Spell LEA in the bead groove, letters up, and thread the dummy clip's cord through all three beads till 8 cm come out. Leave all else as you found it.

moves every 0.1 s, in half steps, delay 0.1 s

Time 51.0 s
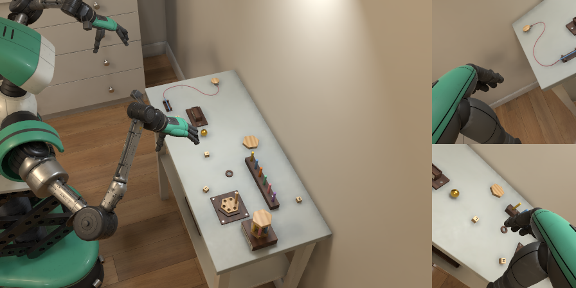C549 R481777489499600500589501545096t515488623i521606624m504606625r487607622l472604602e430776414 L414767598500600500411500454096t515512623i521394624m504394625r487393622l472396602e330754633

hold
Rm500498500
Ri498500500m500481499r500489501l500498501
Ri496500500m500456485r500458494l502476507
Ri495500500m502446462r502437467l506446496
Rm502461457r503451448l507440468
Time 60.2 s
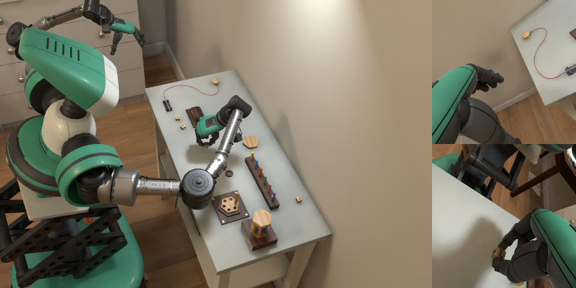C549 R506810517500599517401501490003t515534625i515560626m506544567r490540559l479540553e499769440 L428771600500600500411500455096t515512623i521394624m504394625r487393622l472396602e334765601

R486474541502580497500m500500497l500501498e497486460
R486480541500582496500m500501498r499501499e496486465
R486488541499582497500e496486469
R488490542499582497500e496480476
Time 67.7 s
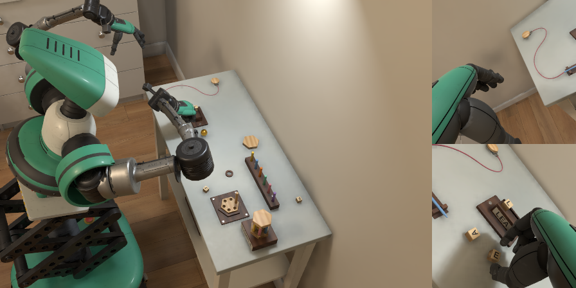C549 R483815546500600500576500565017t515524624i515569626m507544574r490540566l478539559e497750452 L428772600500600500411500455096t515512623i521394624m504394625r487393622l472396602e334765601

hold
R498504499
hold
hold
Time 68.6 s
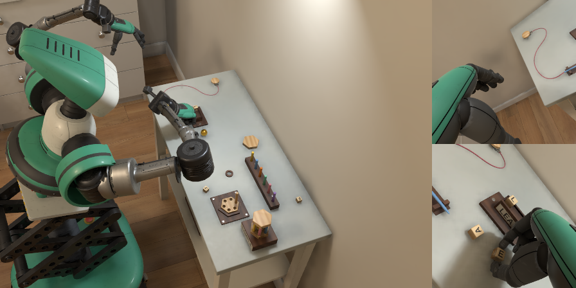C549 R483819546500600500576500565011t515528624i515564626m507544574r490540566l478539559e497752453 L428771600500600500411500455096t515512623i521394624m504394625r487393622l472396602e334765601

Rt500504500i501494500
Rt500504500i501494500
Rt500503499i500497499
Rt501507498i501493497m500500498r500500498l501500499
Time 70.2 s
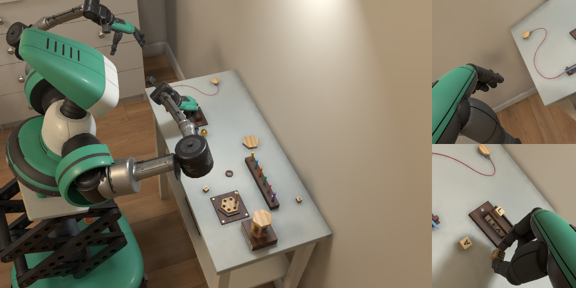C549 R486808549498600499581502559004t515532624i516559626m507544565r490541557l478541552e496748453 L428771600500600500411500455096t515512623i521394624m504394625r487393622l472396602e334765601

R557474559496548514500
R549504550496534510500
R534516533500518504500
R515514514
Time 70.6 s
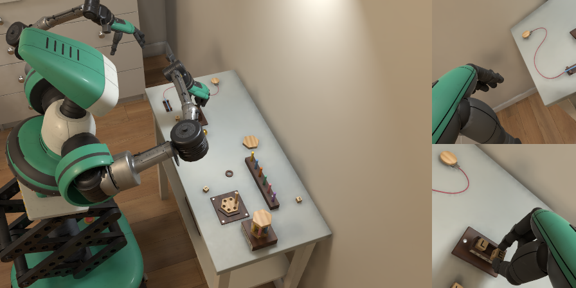C549 R496804559489599498594512533004t515532624i516559626m507544563r490542556l478542551e492747466 L428772600500600500411500455096t515512623i521394624m504394625r487393622l472396602e334765601

hold
hold
hold
R500506500498502499500
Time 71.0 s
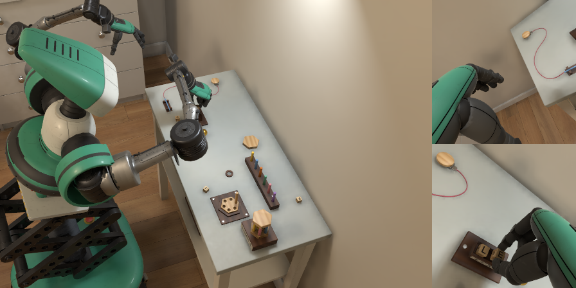C549 R497805560489599499594511532004t515532624i516559626m507544563r490542556l478542551e492748468 L428771600500600500411500455096t515512623i521394624m504394625r487393622l472396602e334765601

R500512500498504496500
R499516502
R498516503
R501514503
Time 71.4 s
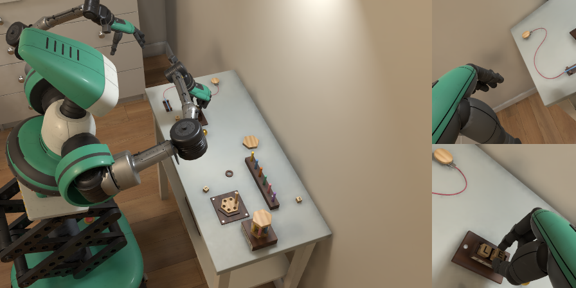C549 R497807560490600498595510530004t515532624i516559626m507544563r490542556l478542551e492749469 L428771600500600500411500455096t515512623i521394624m504394625r487393622l472396602e334765601

R501510503
R503506502
R502506501
R503504499501500498500
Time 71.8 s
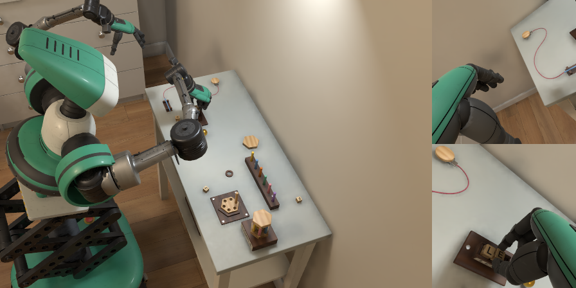C549 R497810561490600498595510531004t515532624i516559626m507544563r490542556l478542551e492750470 L428771600500600500411500455096t515512623i521394624m504394625r487393622l472396602e334765601

R502504501502500497500
R500504500506500487500
R496504500507500481500e497488501
R497502501505500484500
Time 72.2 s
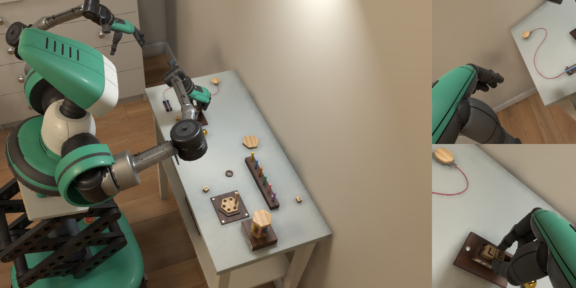C549 R497811561496600500595504531004t515531624i516557626m507544563r490542556l478542551e492750470 L428771600500600500411500455096t515512623i521394624m504394625r487393622l472396602e334765601

hold
hold
hold
R498502499502500497500t501505499i500496499
R496502500503500492500t500501500i500501500
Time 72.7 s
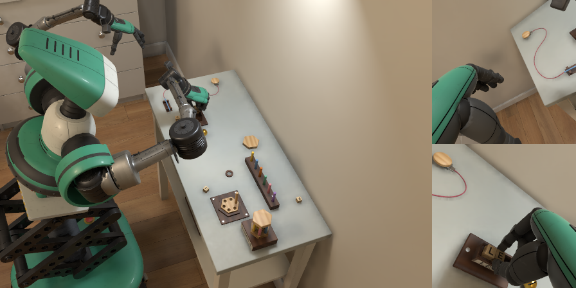C549 R497811561501600502595499531004t514531624i516557626m507544563r490542556l478542551e491749470 L428771600500600500411500455096t515512623i521394624m504394625r487393622l472396602e334765601

Rt500499500
Rt500498500i500501500
R498500499501500498500t500497500i500502500
Rt500497500i499503500
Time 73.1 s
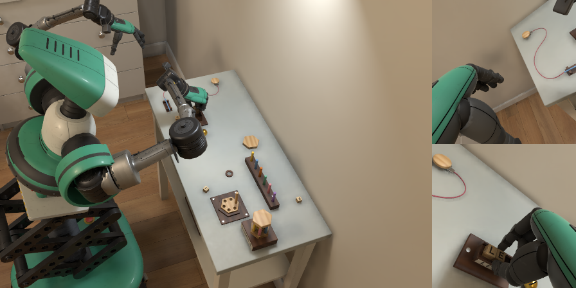C549 R497811561504600503595495531007t514530625i516559626m507544563r490542556l478542551e491748470 L428771600500600500411500455096t515512623i521394624m504394625r487393622l472396602e334765601

Rt500492500i499510500m500500503r500500503l500499503
R500500500t501493500m500499504r500499504
Rt501497500m499499508r500498507l501498506
Rt501502500r500499505l501499503
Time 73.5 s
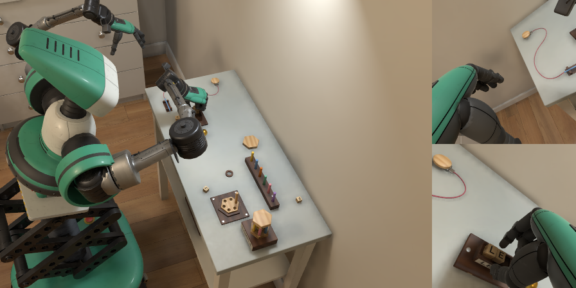C549 R497811561505600503595494531016t514524625i515566626m507544564r490542557l478541552e491748470 L428771600500600500411500455096t515512623i521394624m504394625r487393622l472396602e334765601

Rt500503500m500500503r500500504l500500503
Ri500499499m500500502r500500502l500500502
R498496499m500500502r500500502
R492482497m500500502r500500502
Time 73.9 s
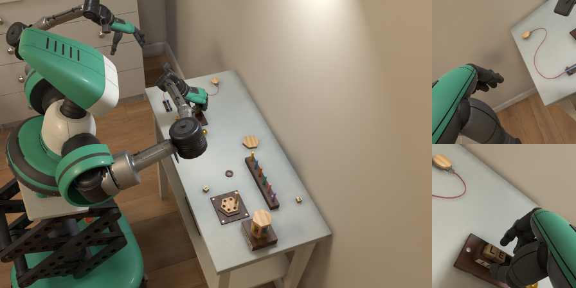C549 R497811561505600503595494531016t515524625i515569625m506543571r490540564l478540558e491749470 L428771600500600500411500455096t515512623i521394624m504394625r487393622l472396602e334765601

R484468495500496500500m500500502l501500501
R480470494497476501500m500501502
R480480494496452500500e511486460
R483490494496434500500l500499501e516494449
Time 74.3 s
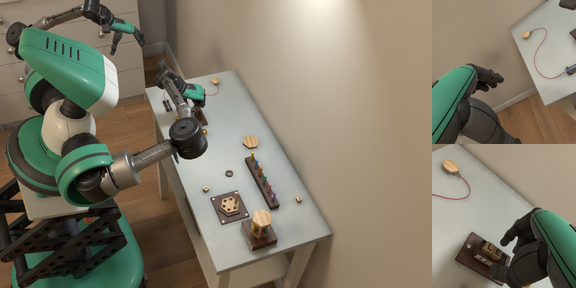C549 R494806561505600503591495541016t515525625i515569625m506543574r490540566l479540559e492747468 L428771600500600500411500455096t515512623i521394624m504394625r487393622l472396602e334765601

R487494494496424500500e518502441
R489496495496420500500
R489498495497418498500
R489498495497418498500
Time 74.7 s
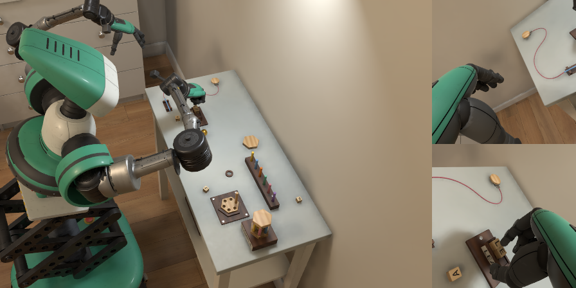C549 R491805560504600502563496578017t515525625i515569625m506543574r490540566l479539560e495747457 L428771600500600500411500455096t515512623i521394624m504394625r487393622l472396602e334765601

R490498496498418496500e510520466
R490498496498418496500
R489498498499418497500
R489500498499418497500
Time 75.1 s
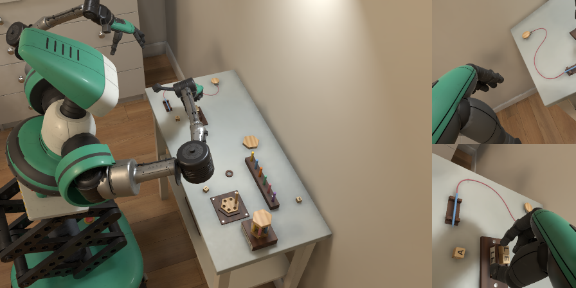C549 R489805559507600502503497600017t515525625i515569625m506543574r490540566l478539560e497751450 L428771600500600500411500455096t515512623i521394624m504394625r487393622l472396602e334765601

R492500497500418496500
R490500496500418496500
R492500495502418497500
R490500496502418497500e494530543
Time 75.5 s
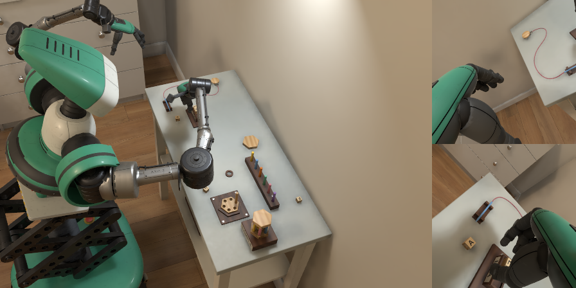C549 R487805558507600506448498585017t515525625i515569625m506543574r490540566l478539560e498761452 L428771600500600500411500455096t515512623i521394624m504394625r487393622l472396602e334765601

R490502496502418497500e490520550
R490500496502418497500e485514557
R490500496502418497500e481510561
R490502496505418496500e477506566
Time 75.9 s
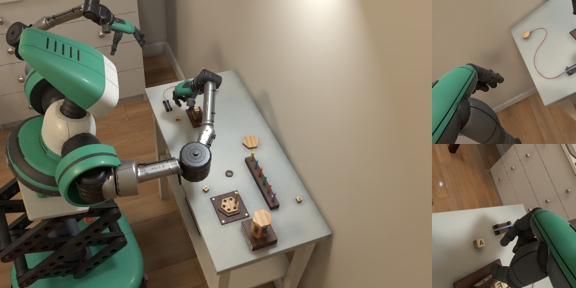C549 R485805558504599512410498543017t515525625i515569625m506543574r490540566l478539560e496766462 L428771600500600500411500455096t515512623i521394624m504394625r487393622l472396602e334765601

R490504496504420498500e473500566
R490504496504426498500
R489504495504436498500
R489510495501458498500
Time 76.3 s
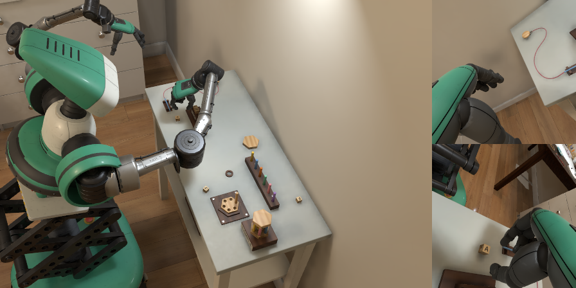C549 R482806557497599517401499489017t515525625i515569625m506543574r490540566l478539560e491767475 L428772600500600500411500455096t515512623i521394624m504394625r487393622l472396602e334765601

R489516495499478497500
R490512496
R497504498500498500500
R500500500
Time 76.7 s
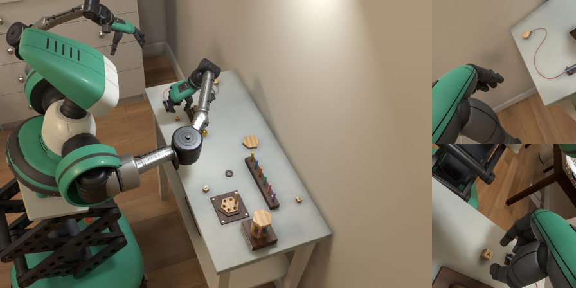C549 R480808556496599516403500474017t515525625i515569625m506543574r490540566l478539560e489767479 L428771600500600500411500455096t515512623i521394624m504394625r487393622l472396602e334765601

R500500500
R497502501
R494512501500502500500
R491526504500506500500
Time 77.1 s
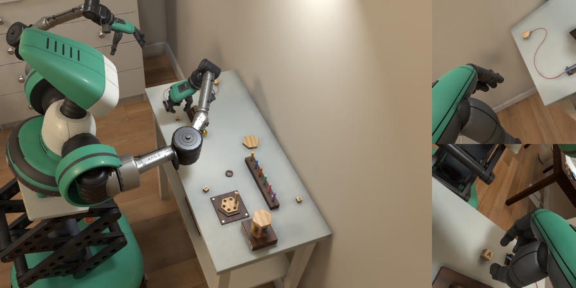C549 R480809556495599516403500475017t515525625i515569625m506543574r490540566l478539560e489768479 L428771600500600500411500455096t515512623i521394624m504394625r487393622l472396602e334765601

R490538505501508498500
R490542505501508498500e503516492
R493538503e500512496
R497526501
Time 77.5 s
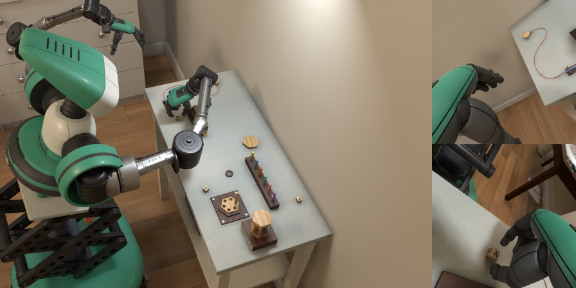C549 R478816557497599517402500479017t515525625i515569625m506543574r490540566l478539560e490771478 L428771600500600500411500455096t515512623i521394624m504394625r487393622l472396602e334765601

R498514499
hold
R500500500
hold
Rt500503500i500498500
Rt500506500i500496500
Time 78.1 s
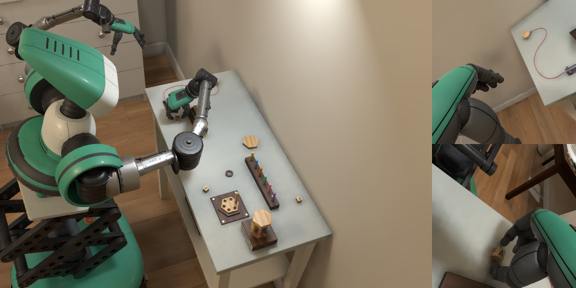C549 R478819558497598517402500479017t515525625i515569625m506543574r490540566l478539560e490772478 L428771600500600500411500455096t515512623i521394624m504394625r487393622l472396602e334765601

hold
Rt500505500i500496500
Rt500505500i500496500
Rt500505500i500496500
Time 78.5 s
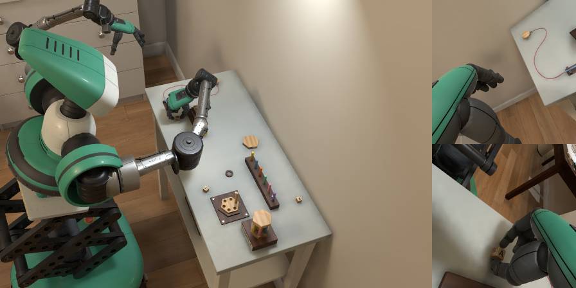C549 R478819558497598517402500479009t515531625i515565625m506544574r490540566l478539560e490772478 L428771600500600500411500455096t515512623i521394624m504394625r487393622l472396602e334765601

Rt500505500i500495500
Rt500501500i500499500
Rt501505498i501496498m500500499r500500499l500500499
Rt501509497i502492497m500500497r500500497l501500497
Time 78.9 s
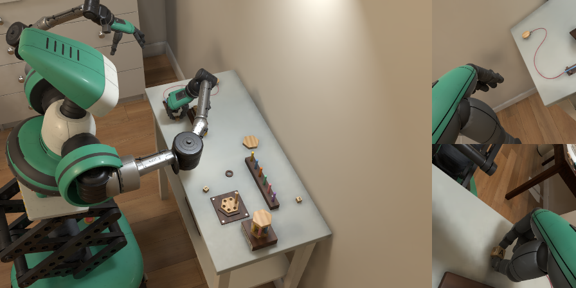C549 R478819558497598517402500479004t515534625i515562626m506544574r490540566l478539560e490772478 L428771600500600500411500455096t515512623i521394624m504394625r487393622l472396602e334765601

Ri501492498
Rm500500497r500500497l501501497
Rm500500497r500500497l501501497
Rm500500497
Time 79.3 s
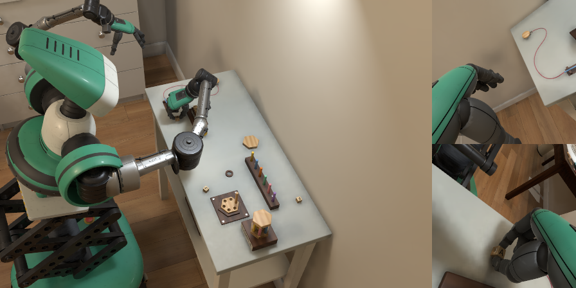C549 R478819558497598517402500479002t515535624i515562625m507544571r490540562l479539556e490772478 L428771600500600500411500455096t515512623i521394624m504394625r487393622l472396602e334765601

Rm500500497r500500497l500500498
R501496498
R503480499m500500497r500501497l500500498
R506462499500504500500
R506456499500522500500m500500497r500501498l500501498
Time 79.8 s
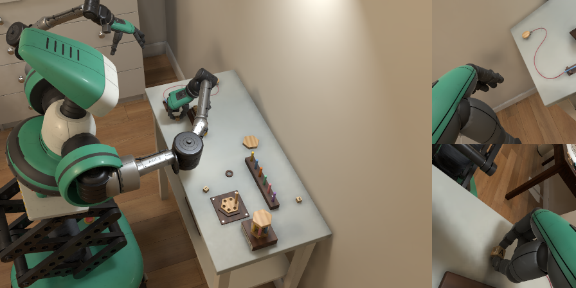C549 R478818557497599517402500479003t515535624i515562625m507544567r490540559l479540553e490772478 L428771600500600500411500455096t515512623i521394624m504394625r487393622l472396602e334765601

R508458498498544499500e521482459
R508464498497564498500m500501498r500501499l500501499e528480444
R508470498497576498500e528480437
R507476500497580498500e523482437
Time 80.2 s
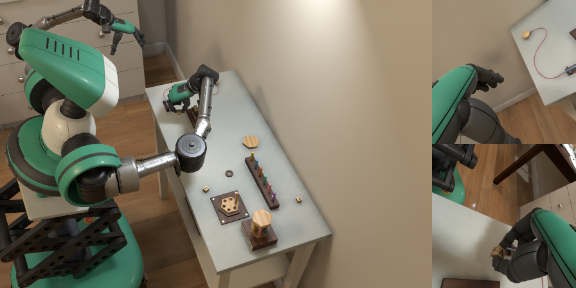C549 R480810557503599516400501507003t515535624i515562625m507544564r490541557l478541551e493768471 L428771600500600500411500455096t515512623i521394624m504394625r487393622l472396602e334765601

R507476500497580498500m500500499r499501499l500501500e518476441
R507480500497580498500e514470447
R510482499497580501500e509464451
R512482500497580501500e504458460
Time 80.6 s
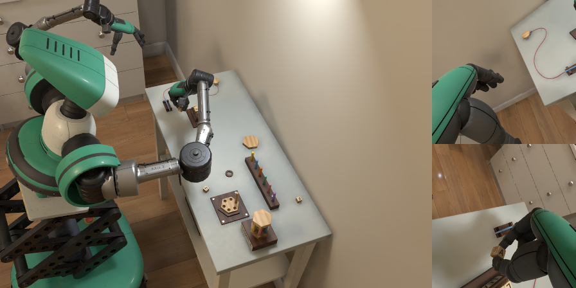C549 R482805557512599508420505560003t515535624i515562625m507545563r490543556l478542551e497763459 L428772600500600500411500455096t515512623i521394624m504394625r487393622l472396602e334765601

R513482501497580501500e499452471
R514486500496580502500e496448481
R516488501496580502500e493450489
R519490500496580502500e489450503
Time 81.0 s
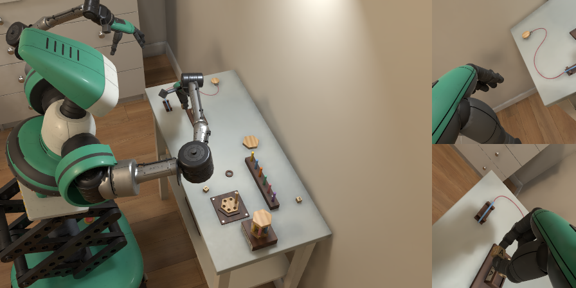C549 R485802557514599500458506590003t515535624i515562625m507545563r489543556l478542551e497753453 L428771600500600500411500455096t515512623i521394624m504394625r487393622l472396602e334765601

R519490500496582502500
R519492500498582503500
R520494498498580503500
R524496499498580503500
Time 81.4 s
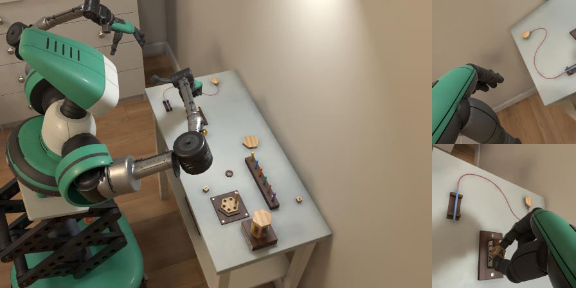C549 R489800557508599491513508599003t515535624i515562625m507545563r489543556l478542551e495744454 L428771600500600500411500455096t515512623i521394624m504394625r487393622l472396602e334765601

R524498499500582504500e481472533
R524504499500582504500e481476538
R525508497501580503500e483484539
R523514498501572503500e483492542
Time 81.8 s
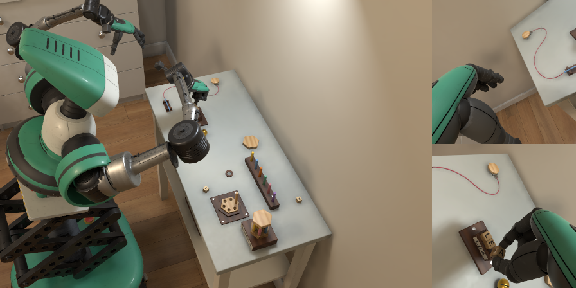C549 R494800556497599488570511571003t515535624i515562625m507545563r489543556l478542551e492739460 L428771600500600500411500455096t515512623i521394624m504394625r487393622l472396602e334765601

R518520497501562503500
R511526497501542503500
R507524500500522500500
R503518499
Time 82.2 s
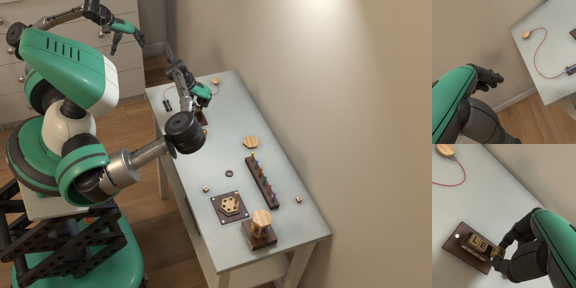C549 R497803556491599491592512537003t515535624i515562625m507545563r489543556l478542551e489739467 L428772600500600500411500455096t515512623i521394624m504394625r487393622l472396602e334765601

hold
hold
hold
R501502498501498503500
R501506498502498504500
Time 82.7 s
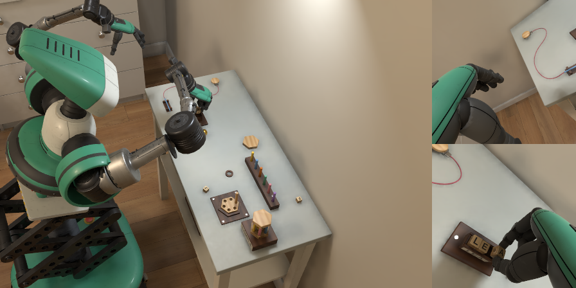C549 R498806556490599491594512532003t515535624i515562625m507545563r489543556l478542551e489740468 L428771600500600500411500455096t515512623i521394624m504394625r487393622l472396602e334765601

R502510501502498504500
R499514506
R499514506
R499512506
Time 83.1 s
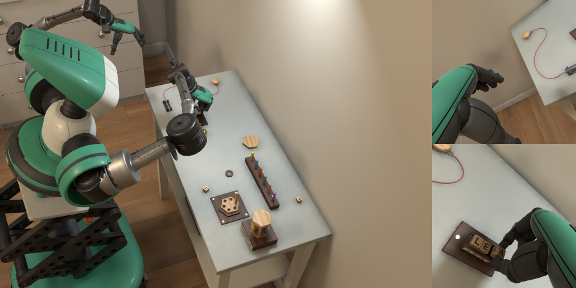C549 R498808556488599492593514533003t515535624i515562625m507545563r489543556l478542551e490741467 L428771600500600500411500455096t515512623i521394624m504394625r487393622l472396602e334765601

R502508504
R503506502
R502504501499500497500
R502504501498500492500
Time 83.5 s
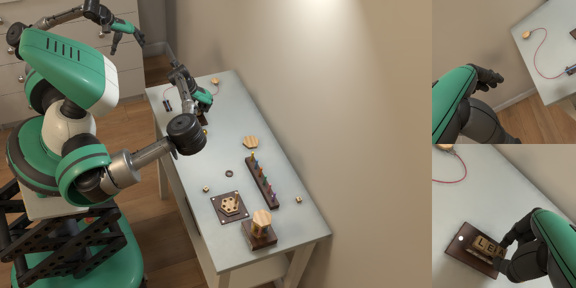C549 R498810557488599492593514533003t515535624i515562625m507545563r489543556l478542551e490743469 L428771600500600500411500455096t515512623i521394624m504394625r487393622l472396602e334765601

R499502502496498483500
R497502501496498476500
R497502501
R500500500500500493500
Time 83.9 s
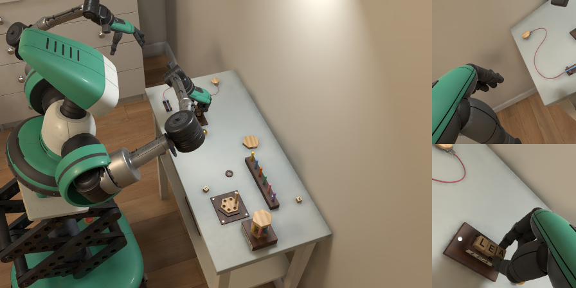C549 R498811557499599490594505534003t515534625i515561625m507545562r489543556l478542551e489741471 L428771600500600500411500455096t515512623i521394624m504394625r487393622l472396602e334765601

hold
hold
R498500499497500493500t500506498i501495498
R496502500493500489500t500502499i500498499
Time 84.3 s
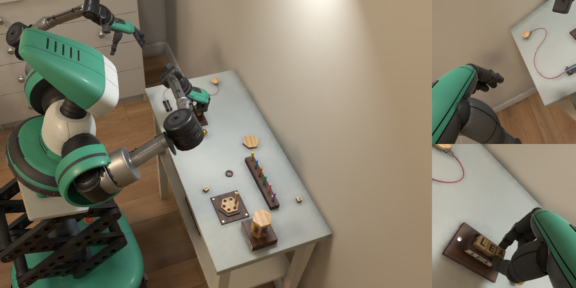C549 R498811557502599490594502534003t515534625i515561625m507545562r489543556l478542551e488741471 L428771600500600500411500455096t515512623i521394624m504394625r487393622l472396602e334765601

R497500501495500490500t500499500i500501500
Ri500501500
Rt500498500i500502500
R498500499t500498500i500502500
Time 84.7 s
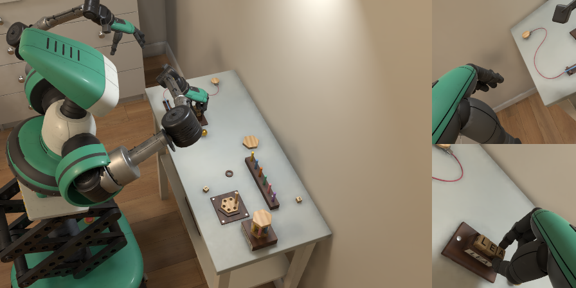C549 R498811557508599487594497534005t515533625i515562625m507545562r489543556l478542551e487740474 L428772600500600500411500455096t515512623i521394624m504394625r487393622l472396602e334765601

Rt500493500i500505500m500500502r500499501l500499501
Rt500493500i500505500r501497503l500500503
Rm500498507r500498506l500499504
Rm500498508r500500505l501497504
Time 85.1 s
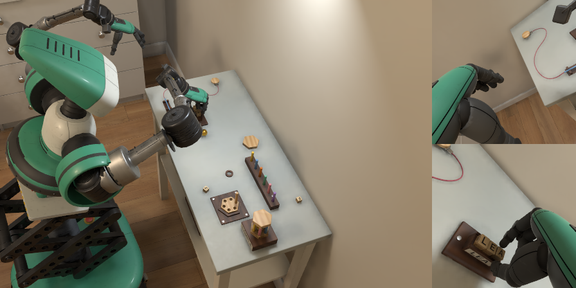C549 R498811557508599487594497534014t515527625i515567625m507545564r490541557l478541552e487740474 L428771600500600500411500455096t515512623i521394624m504394625r487393622l472396602e334765601

Rm499499507r500500503l501498504
Rm499501504r500500502l501499504
Rm500500502r500500502l501500502
Rm500501502r500500502l500500502 Li499500500m500507500r500502500
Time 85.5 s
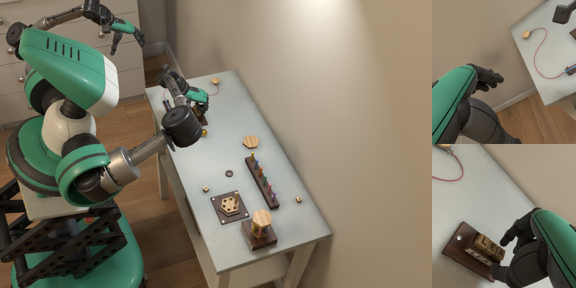C549 R498811557508599487594497534016t515525624i516569625m506543572r490540562l478539557e487740474 L428771600500600500411500455096t515512623i521394624m504394625r487393622l472396602e334765601

Rr500500502l500500501 Li497500500m500533494r500520501l501508504
Rr500500502 Li495500500m501555473r501552487l503537506
Lm502549457r502561457l507561486
Li497500500m502526462r502540448l506552460
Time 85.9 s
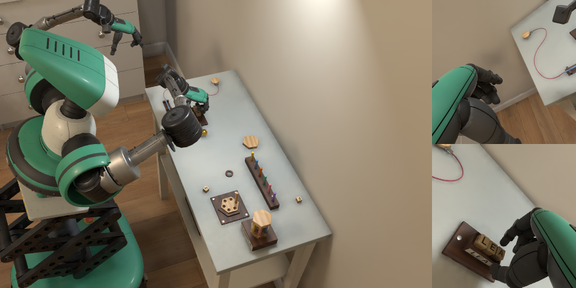C549 R498811557508599487594497534016t515525624i516569625m506544574r490540566l478539560e487740474 L428771600500600500411500455079t515512623i517395624m505442608r488435615l474423609e334765601

Lr502512463l504524456
Lm500502493r501501488l500503475
Lm500500495r500500498l500500492
R500496500 L503502499t500498501i500507502m500500496r500500497l500500495
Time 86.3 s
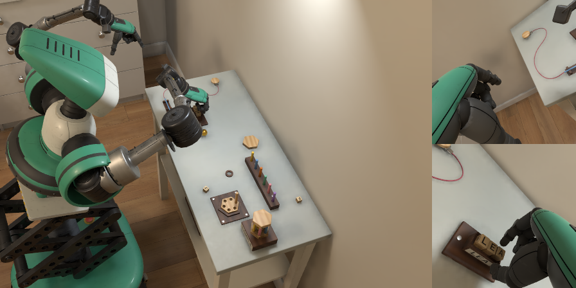C549 R498811557508599487594497534016t515525624i516569625m506544574r490540566l478539560e487740474 L428771600500600500411500455071t515512623i515395624m506457578r490460569l479461564e334765601

R500482496e497486493 L517510496t500492501i500512501
R502462489e498478485 L534522491t500488501i500515501
R506440471e501466465 L560538483t500487501i500511500
R513426449502498501500 L582554478i500511500
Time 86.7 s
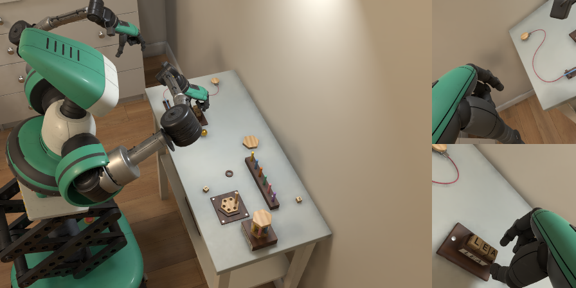C549 R498806556508599487594497534016t515525624i516569625m506544574r490540566l478539560e486738472 L433775599500600500411500455056t515504624i515410625m506457575r490460566l478461560e336764602

R521426421 L597566469i500512500
R528438399502498504500 L599574458499498497500t500497498i500511500
R532454385502496504500e515484368 L590580443t500492499i500512500
R534466378503496502500e506494359 L576582432t500489500i500505500
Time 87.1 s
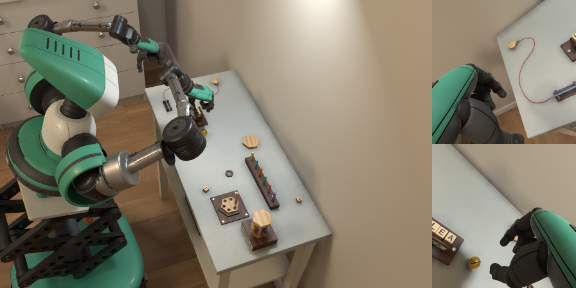C549 R503792539507599489593498536016t515525624i516569625m506544574r490540566l478539560e489731455 L452789593500600499411499455040t515495624i515424626m506457575r490460566l478461559e351763609

R532472374505496503500e496508356 L557578425t500488500i500506500
R529476374504496505500e487522355 L539574427t500489500
R527474375504494505500 L522558446t500490500
R521476372502494504500 L511542467t500495499i501508498m500500499r500500499
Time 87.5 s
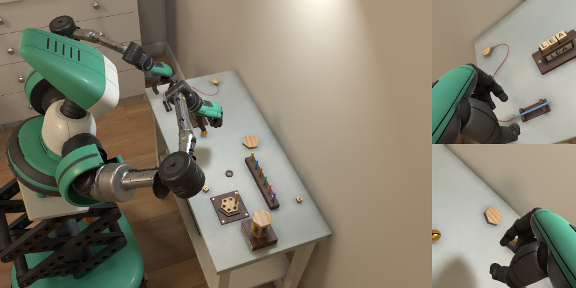C549 R509786514505600494592498539016t515525624i516569625m506544574r490540566l478539560e489732425 L464804579500600500411500455022t515481624i515430626m506457574r490460566l478461559e369765613

R517476371502496504500 L504520486t499500500i500501500m500499500r500499500
R513476371502496504500 Lt500499500i500501500
R505478371502496504500 L500500500t501490498i501508498m500500499r500500499l501499499
R496478370502496504500 Lt500498500i499498500m500501500r500501500l501500500
